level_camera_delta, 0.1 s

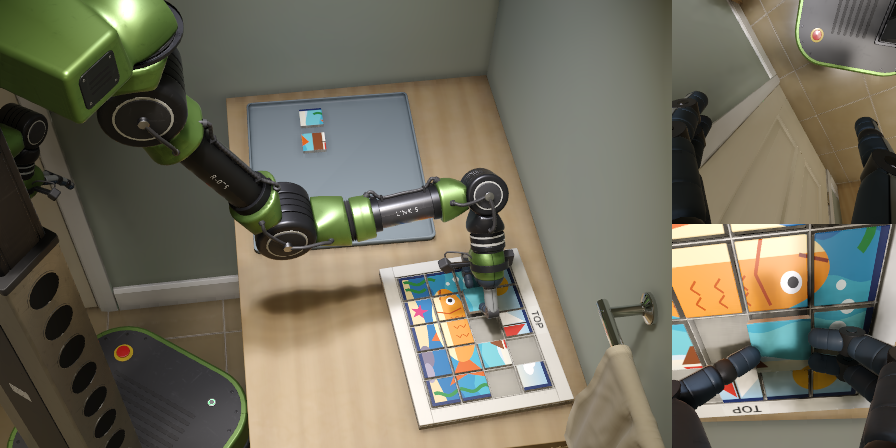R 257 1417 924, 0 100 0, -18 0 98, 38, tips 0 -28 129, 12 27 131, -12 27 131. L -615 1489 1190, 9 98 19, -45 21 -87, 126, tips 0 75 145, 12 -74 147, -12 -74 147. Base. Camera 2253, 0 79 61, 100 0 0

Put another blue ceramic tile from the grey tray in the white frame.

R499508501500500500485t500506498i500495499m500495499 L500500500500500500500 B500500500
